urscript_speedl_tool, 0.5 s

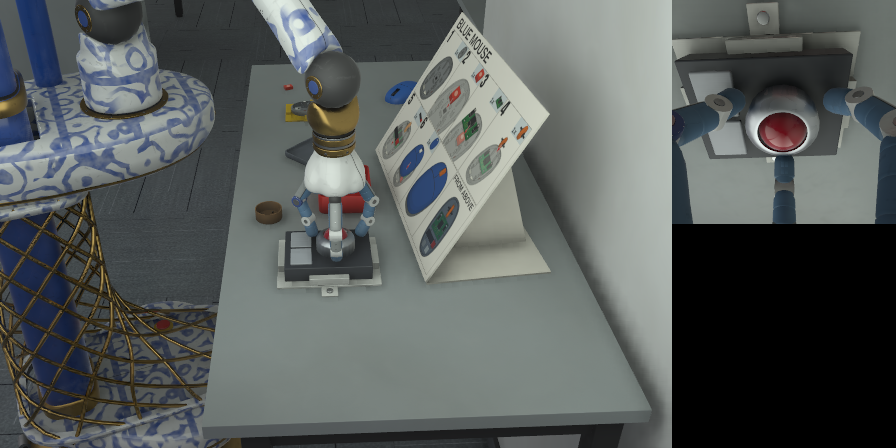R -7 652 962, 1 100 1, 87 0 -50, 67, tips 0 -41 147, 36 21 147, -35 21 146. Base. Camera 701, -1 55 84, 100 1 0

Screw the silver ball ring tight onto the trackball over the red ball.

speedl(in_tool([-0.001, 0.001, 0.000, -0.01, 0.00, -1.85]), a=5)
rq_move(135)
set_thumb([0.000, 0.000, 0.000])
set_index([0.000, 0.000, 0.000])
set_middle([0.000, 0.000, 0.000])
set_base([0.000, 0.000, 0.000])
